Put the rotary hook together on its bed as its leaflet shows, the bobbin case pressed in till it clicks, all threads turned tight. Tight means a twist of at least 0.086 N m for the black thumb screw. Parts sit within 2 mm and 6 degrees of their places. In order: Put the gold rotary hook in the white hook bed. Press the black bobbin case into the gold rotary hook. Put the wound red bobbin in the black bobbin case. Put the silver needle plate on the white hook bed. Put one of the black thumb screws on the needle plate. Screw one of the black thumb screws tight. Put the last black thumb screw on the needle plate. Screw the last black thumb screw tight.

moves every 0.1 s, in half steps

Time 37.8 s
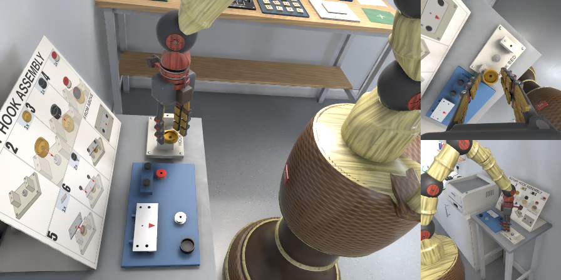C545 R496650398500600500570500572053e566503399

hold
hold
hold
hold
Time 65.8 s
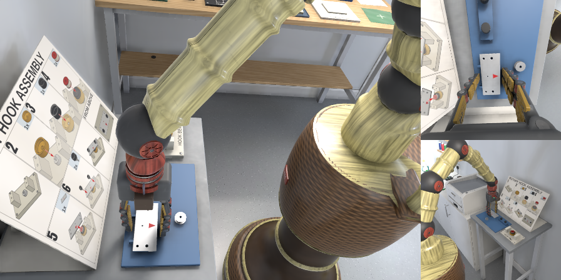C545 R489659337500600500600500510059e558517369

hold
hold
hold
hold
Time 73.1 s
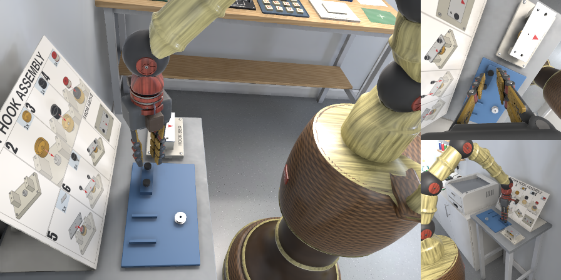C545 R484650377500600500584500554030e561510389

R502510503
R500522504
R502528503
R502520503
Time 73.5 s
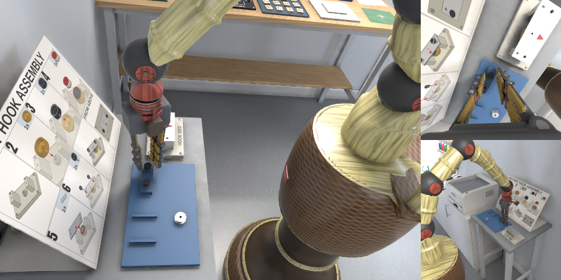C545 R484655377501600500584499554030e559512389

R504510502
hold
hold
R501496502498500501483
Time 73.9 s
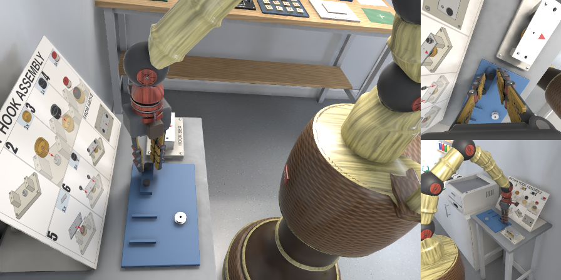C545 R484656377500600500584500554030e558513389

hold
hold
hold
hold
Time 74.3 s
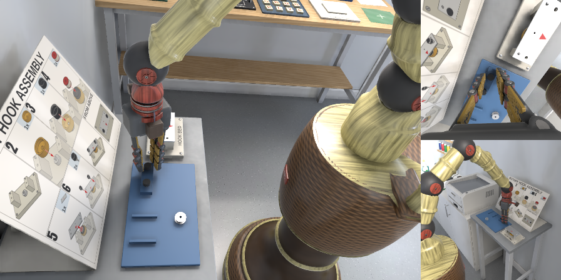C545 R484656377500600500584500554026e558513389

hold
hold
hold
hold
hold
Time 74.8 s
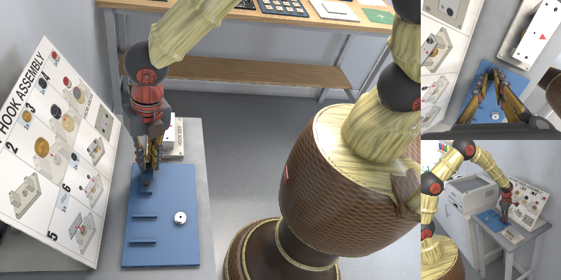C545 R484656377500600500584500554016e558513389

R504478502
R504458507500498500500
R506440522500492500500
R510436541500484500500
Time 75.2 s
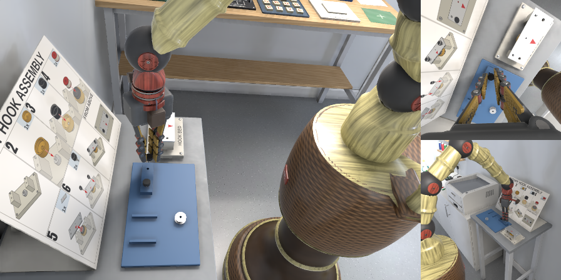C545 R485648380500600500582500557016e562509390

R513444566500476500500
R516460588500472500500
R518478603502470499500
R518490606502472499500
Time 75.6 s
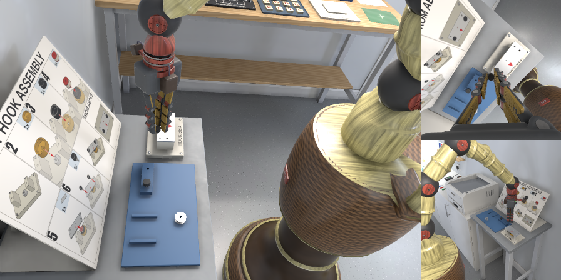C545 R488641398500600499569501572016e568504398

R521500599502472499500
R518500591502474499500
R516502579503478501500
R514508564503482501500
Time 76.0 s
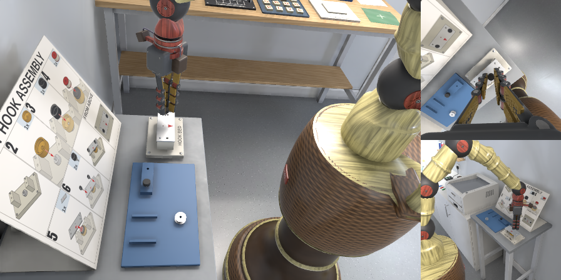C545 R491642415500600500556500583016e569503406

R510514545502486499500
R508516530500490500500
R505510516
R503502505
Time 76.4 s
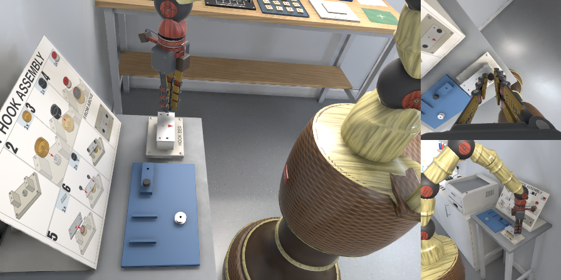C545 R492645421500600499551500586016e568505409

hold
hold
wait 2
R501498502
R499500503
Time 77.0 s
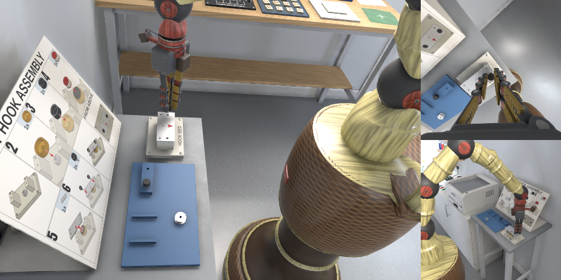C545 R492645421500600500551500586016e568505409

R499502503
R501504502
R503504501
R503506501
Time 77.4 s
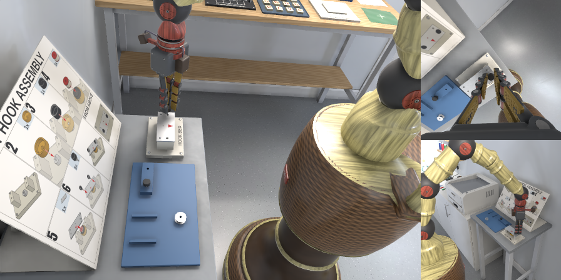C545 R491646421500600500551500586016e567505410

R503506501
R503506501
R501494502
hold
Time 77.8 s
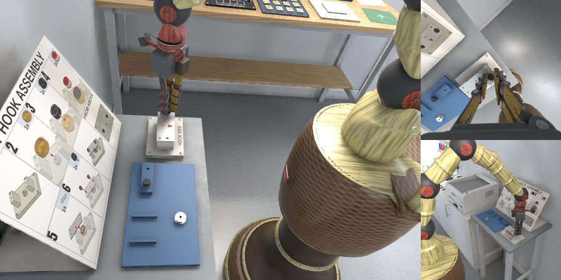C545 R491647421500600499551501586016e567506410

hold
hold
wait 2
R503498501500500500490
R503500501
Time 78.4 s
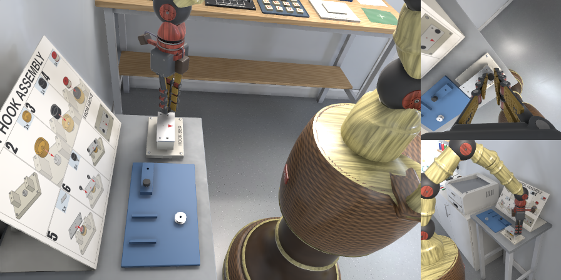C545 R491647421500600500551500586016e567506410

R503502501
R503502501
R503502501
R503502501
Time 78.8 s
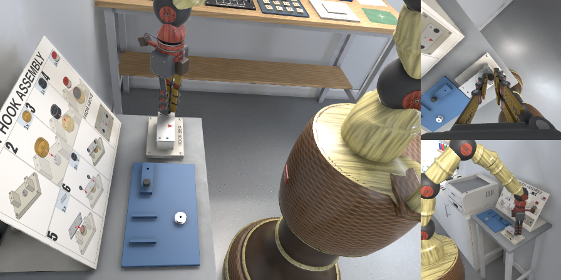C545 R491648421500600500551500586016e567506410

hold
R502502503
hold
hold
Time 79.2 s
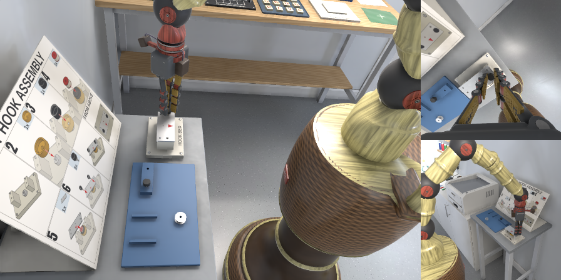C545 R491648421500600500551500586016e566506410

hold
hold
R503500501
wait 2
R503502501
hold
R504500502
R503502501
R502502499
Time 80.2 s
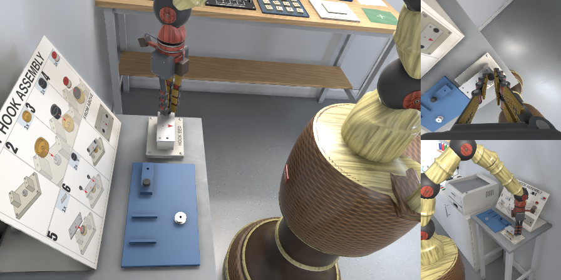C545 R491648421500600500551500586016e566506410

hold
R501500502
hold
hold
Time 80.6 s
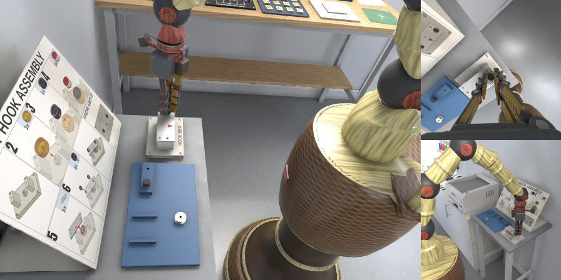C545 R491648421500600500551500586016e566506410

R502502503
R503500505
R505500504
R504502502
R505502501
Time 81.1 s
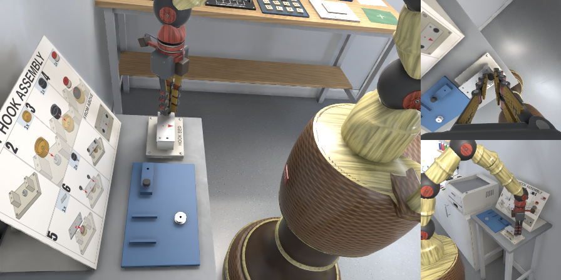C545 R491648421500600500551500586016e566506410

R508500502
R507500500
R506502499
hold
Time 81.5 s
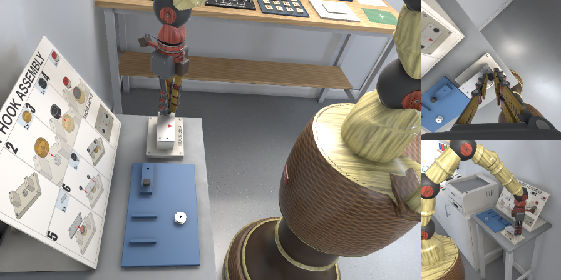C545 R491648421500600500551500586016e567506410

R505502497
hold
R502502496
hold
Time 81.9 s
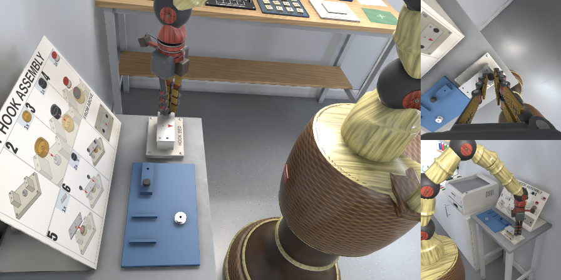C545 R491648421500600500551500586016e567506409

R501502497
hold
R498502497
R497502499
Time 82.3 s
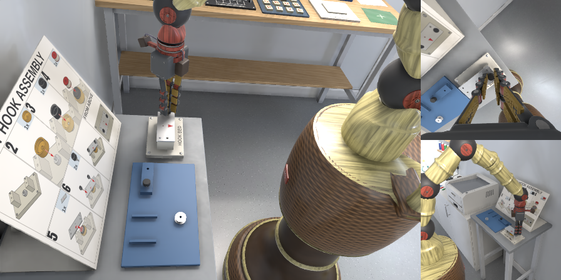C545 R491648421500600500551500586016e566506409

R498502501
hold
R499500503
R502500503
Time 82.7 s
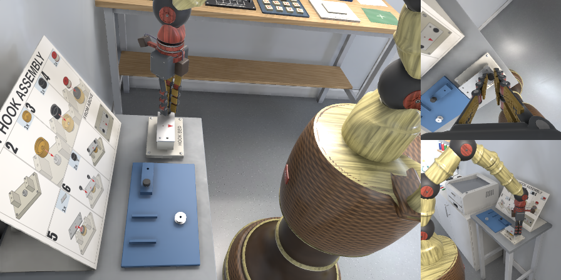C545 R491648421500600500551500586016e566507410

hold
R504500502
R505500501
hold
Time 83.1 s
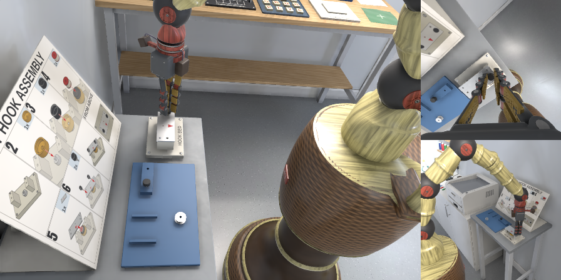C545 R491648421500600500551500586016e566506410

R505500504
R506500506
R509500504
R510502506
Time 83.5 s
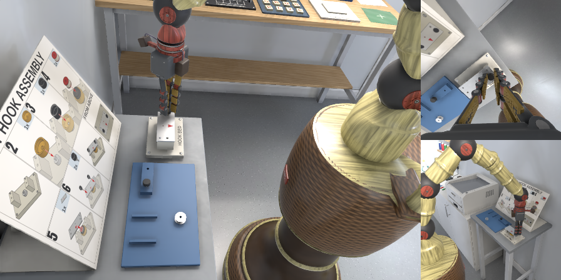C545 R491648421500600500551500586016e567506410

hold
R509502504
R507504500
hold
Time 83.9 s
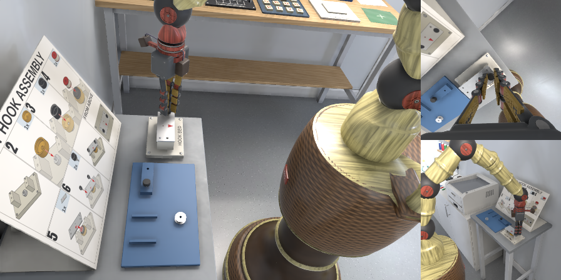C545 R491648421500600500551500586016e567506410

R505504501501500497500
hold
R504504500
R501498502500500500500
hold
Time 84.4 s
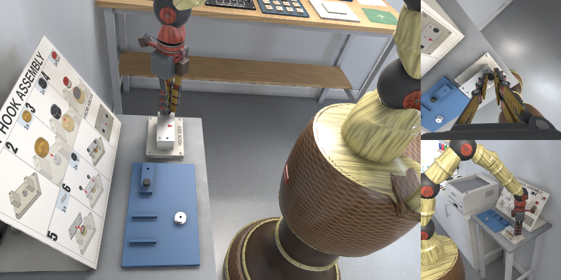C545 R491648421500600500551500586016e566506410

hold
hold
hold
R501498502500544500507
R503498501500590500500
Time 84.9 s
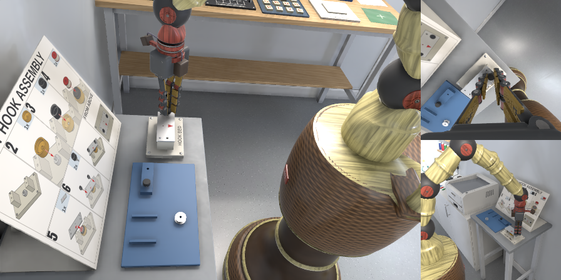C545 R491648421500600500567500574016e566506410

R503498501500612500500
R503498501500612500500
R500498500500612500500
R500498500500612500500
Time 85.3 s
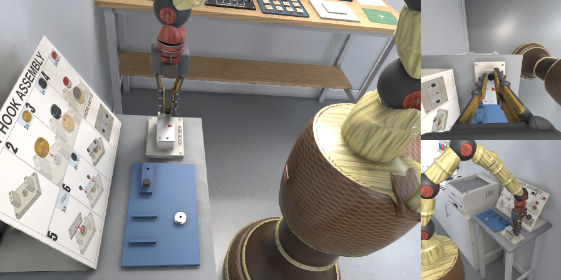C545 R491648421500600500600500503016e566506409

R500498500500612500500
R500498500498612501500
R500498500498612501500
R500498500500614500500
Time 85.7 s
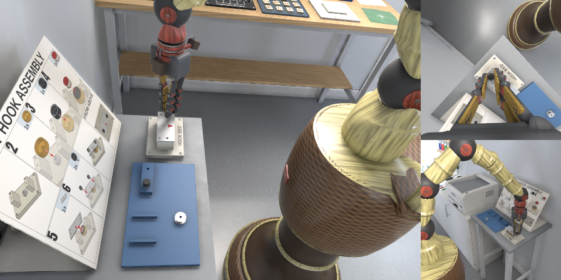C545 R492648421500600500572500430016e567507410

R499498498500614500500
R497498499500612500500
R497498499499612503500
R498498501499612503500
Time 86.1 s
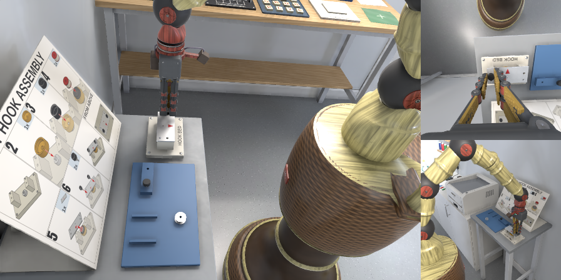C545 R492648421501600500499500400016e566507410

R498498501499612503500
R498498501500612500500
R497498502501614502500
R497498502501614502500
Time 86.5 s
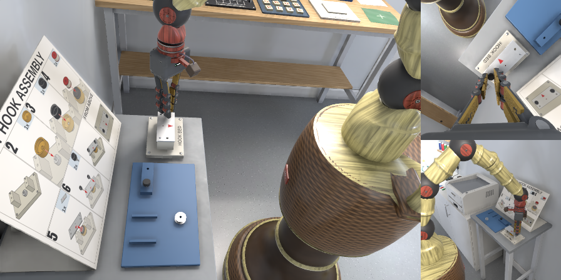C545 R492648420501600500427501431016e566507410

R497498502501612502500
R497498502499612503500
R498498504499612503500
R499498503501612502500
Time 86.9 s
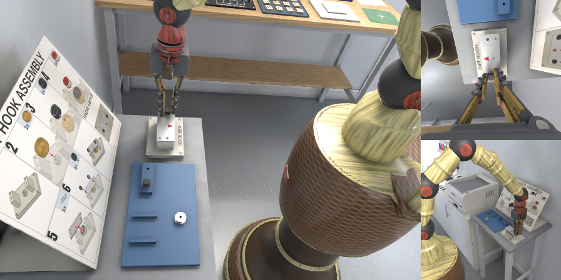C545 R492648420501600499400501504016e566507410

R499498503501612502500
R499498503501614502500
R499498503501614502500
R499498503501612502510
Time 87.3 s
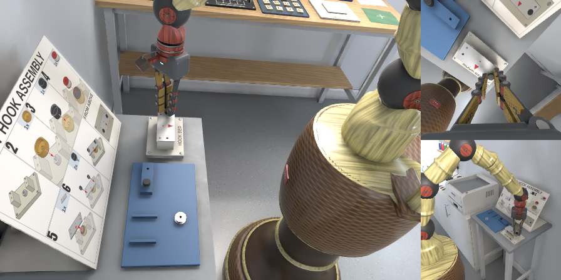C545 R491648420500600500434500575016e567507409

R499498503501612502508
R499498503501606502500
R501498502500568500500
R501498502500526500500
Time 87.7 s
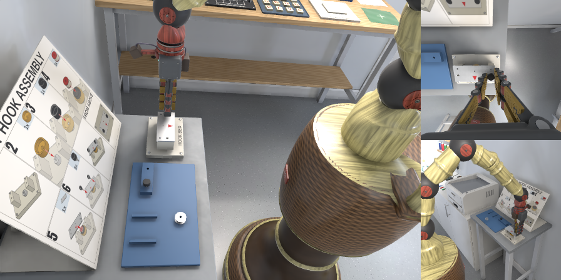C545 R491648420500600499488501599020e567507410

hold
R504494502
hold
hold
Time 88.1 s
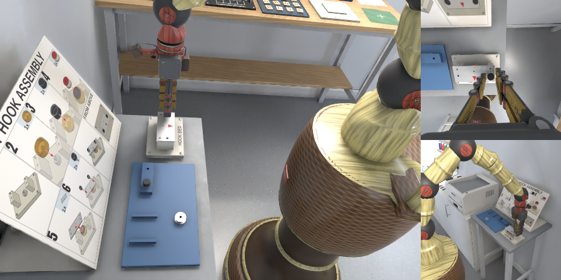C545 R491648421500600500488500599024e567507410

hold
hold
hold
R503498501501454502500
R503498501501410502500
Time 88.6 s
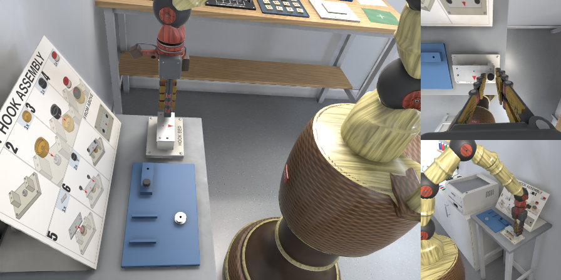C545 R491648421500600500478500597024e567507409

R503496501500388500500
R501496502500386500500
R501498502500384500500
R503498501500384500500
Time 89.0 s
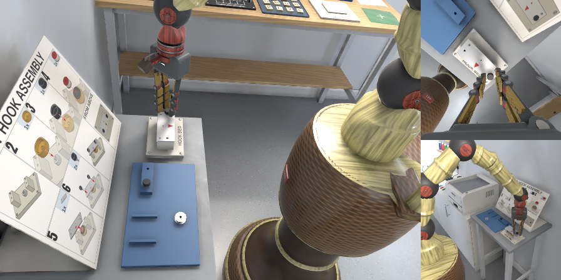C545 R491648421500600500414500551024e567507409

R503496501500386500500
R503496501500386500500
R501496502500386500500
R501498502500384500500
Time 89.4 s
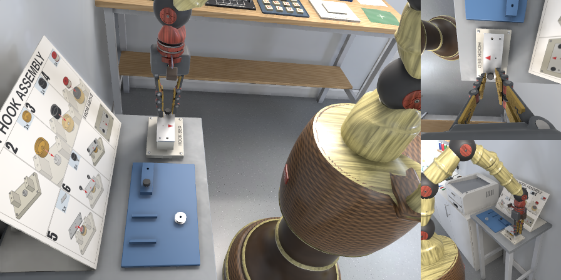C545 R491648421500600500404500472024e567507409

R501498502500384500500
R503498501500386500500
R503496501498386501500
R503496501500386500500
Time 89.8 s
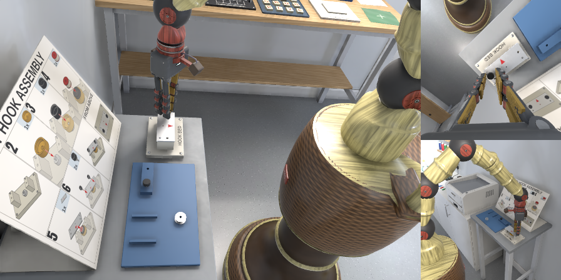C545 R491648421500600500455500410024e567507409

R503496501500384500500
R503498501500384500500
R503498501500386500500
R501498502500386500500
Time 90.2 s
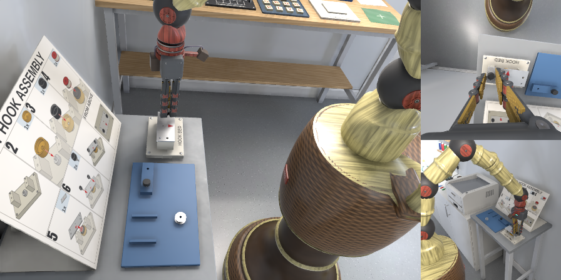C545 R491648421500600500535500406024e567507409

R501496502500384500500
R503496501500384500500
R503496501500386500500
R503498501500386500500
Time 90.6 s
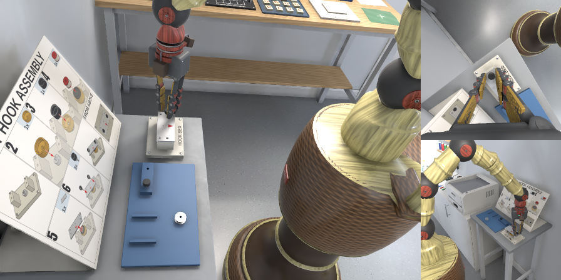C545 R491648421501600500593499462024e567507409

R503498501498386501500
R503498501498386501500
R503496501501386502500
R503496501501384502489
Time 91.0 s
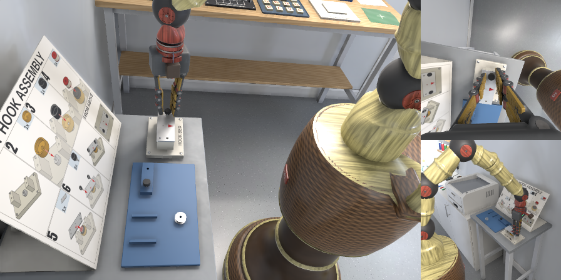C545 R491648421500600500591500542024e567507409

R503496501500384500500
R501496502500392500500
R501498502500432500500
R503498501498472501500
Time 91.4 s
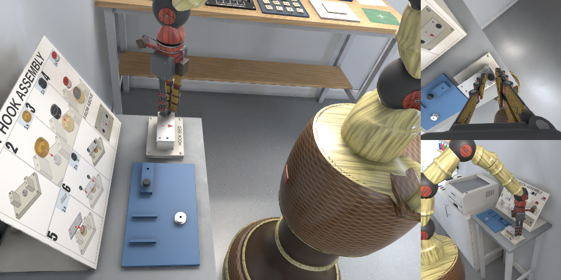C545 R491648421500600500542499591023e567507409

hold
R503496501500508500500
R503496501500548500500
R503496501500588500496
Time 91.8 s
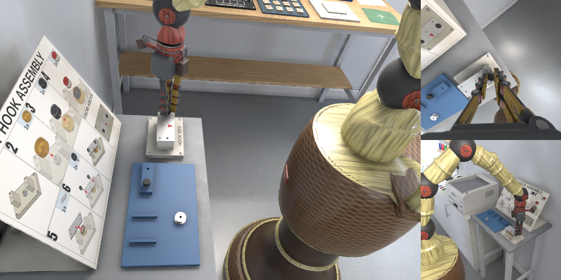C545 R491648421500600500551500586017e567507409

R503496501500610500500
R503496501500614500500
R502496499500616500500
R502496499500616500500
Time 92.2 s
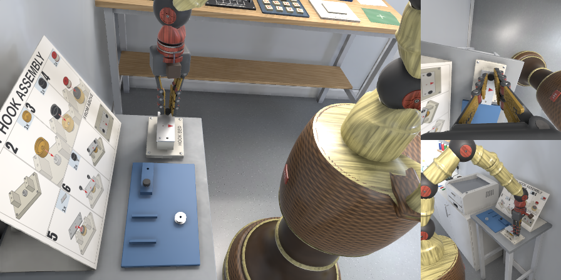C545 R491648421500600500597500523016e567507409

R502496499500614500500
R499496498500614500500
R499496498498616501500
R499496498498616501500
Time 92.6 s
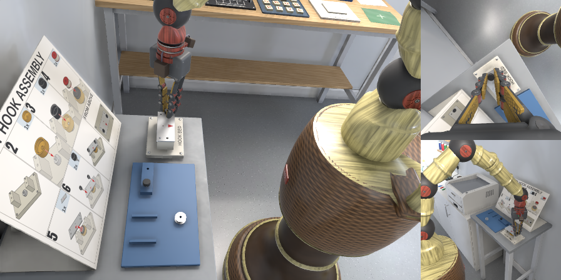C545 R492648421500600500583500444016e567508409

R499496498498616501500
R497496499500614500500
R497496499500614500500
R497496499499614503500
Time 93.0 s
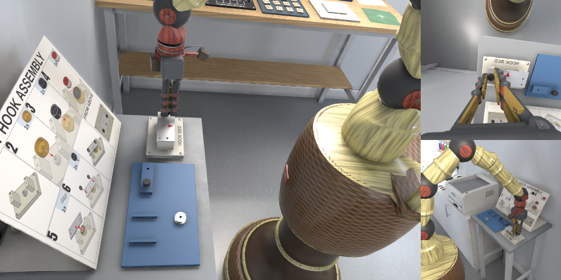C545 R492649421501600500516500401016e567508409

R496496500499616503500
R497496502501616502500
R497496502501616502500
R497496502501614502500
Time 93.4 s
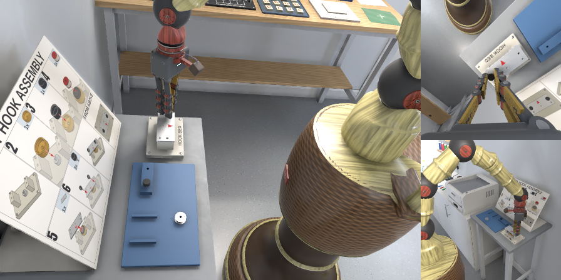C545 R492649420501600500438500422016e567508409

R497496502499614503500
R498496504501616502500
R498496504501616502500
R498496504501614502500
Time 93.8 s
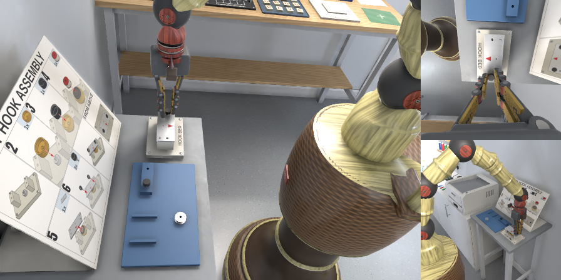C545 R492649420501600500400501492016e567508409

R498496504501614502500
R500496504501616502500
R500496504501616502500
R500496504501614502510
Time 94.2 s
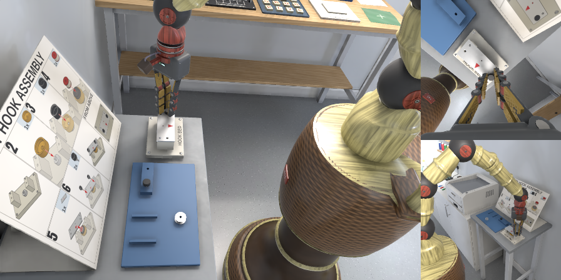C545 R491649420500600500427500568016e567508409

R500496504500614500508
R502496503500608500500
R502496503502570499500
hold
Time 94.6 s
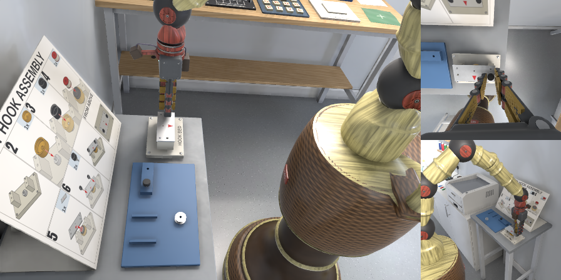C545 R491648421500600500487500599024e567508410

R501496502501504502500
hold
R503496501500500500500
Re483494503
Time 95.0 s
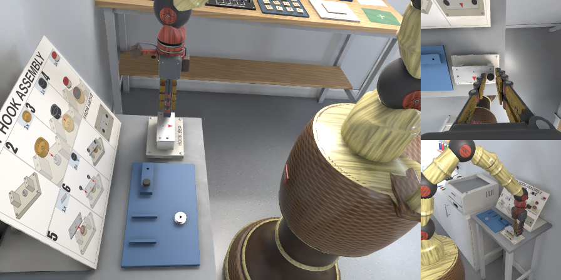C545 R491648421500600500489500599025e568508409

hold
hold
hold
R503496501500454500500
